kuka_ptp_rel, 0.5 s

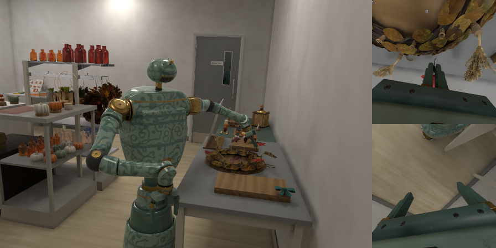R joints 54 39 -71 100 91 -104 89, 434 -194 29, 0 0 -100, 0 100 0, 110. L joints 104 125 -117 72 116 -48 -12, 123 803 116, 40 29 -87, -58 82 1, 6. Torso joints 375. Base. Camera 1323 -789 683, -77 60 -22, 61 79 4

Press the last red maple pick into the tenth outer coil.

L: PTP_REL {A1 0.42, A2 -0.19, A3 -0.97, A4 0.18, A5 -0.37, A6 0.87, A7 0.34}
L: GRIP(5.5)
